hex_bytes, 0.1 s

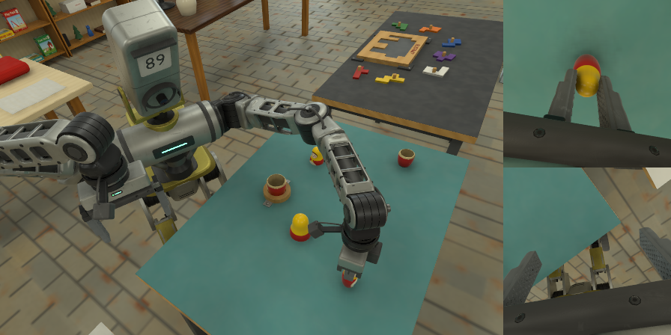R -274 474 368, 0 100 0, -88 0 -47, 110. L 155 665 347, 0 100 0, 45 0 89, 24. Base. Camera 730, -7 69 72, 99 10 0

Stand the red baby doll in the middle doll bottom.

8008008008008008000007FC8267AD7FE8007B8FFF800800800
